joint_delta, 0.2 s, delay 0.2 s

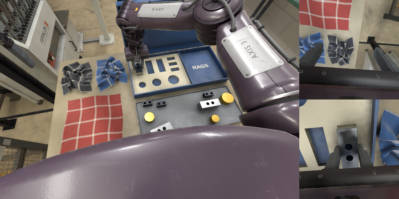R joints 96 2 -118 56 -69 21 145, 594 -43 41, 0 0 -100, -1 100 0, 35. L joints -18 135 28 104 -80 41 126, 444 344 295, 0 0 -100, 0 100 0, 110. Torso joints 704. Base. Head -11 63. Camera 119 -10 575, 44 -9 -89, -20 -98 0

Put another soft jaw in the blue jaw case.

R500500500500499501500515 L499501500499500500500500 B500500500 E500500
